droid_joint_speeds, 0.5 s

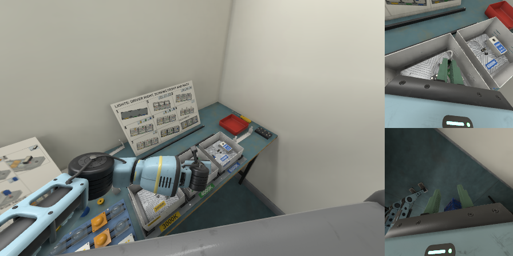R joints 68 105 -92 74 111 -61 -21, 168 -759 128, 1 3 -100, -27 -96 -3, 41. L joints 78 1 -107 88 15 -75 -81, 482 -90 79, 76 -13 -64, -18 -98 -1, 8. Torso joints 506. Base. Head -8 42. Camera 111 -12 638, 74 -10 -67, -14 -99 0

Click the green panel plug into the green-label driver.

[0.00, 0.00, 0.00, 0.00, 0.00, 0.00, 0.00, 0.63, -0.03, -0.01, -0.02, -0.04, -0.02, 0.03, 0.01, 1.00, 0.000, 0.000, 0.000, 0.000, 0.00, 0.00]
